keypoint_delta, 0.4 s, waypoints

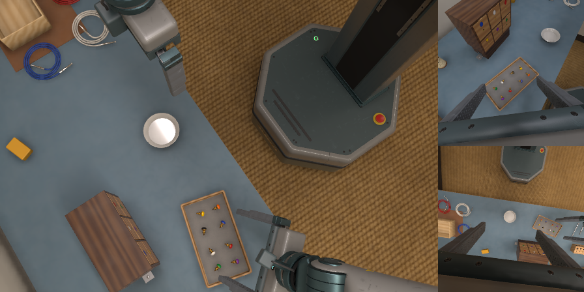R -103 601 280, 0 100 0, 56 0 -83, 128. L 32 888 -17, -53 82 21, 27 -8 96, 128. Camera 1803, 0 98 21, 100 0 0

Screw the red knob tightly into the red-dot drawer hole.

R500500500500500501500499500 L483507503531521488501499498
